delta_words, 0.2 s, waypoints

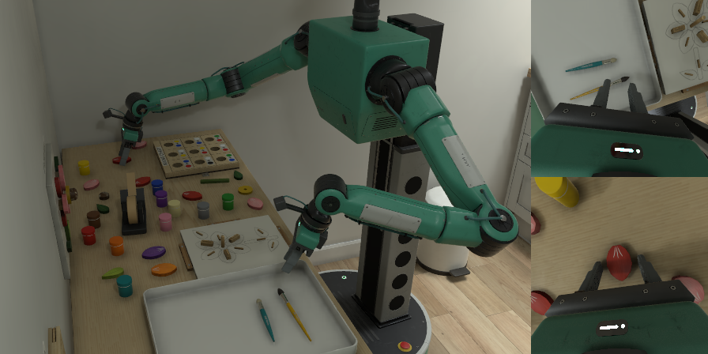R -509 922 1867, -34 94 -9, -25 0 97, 66. L 59 816 1104, -41 91 6, 15 0 99, 34. Base. Camera 936, 0 47 88, 100 -1 0

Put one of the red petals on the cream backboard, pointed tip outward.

R down 1 tipaway 0 close 37 L right 0 B500500500
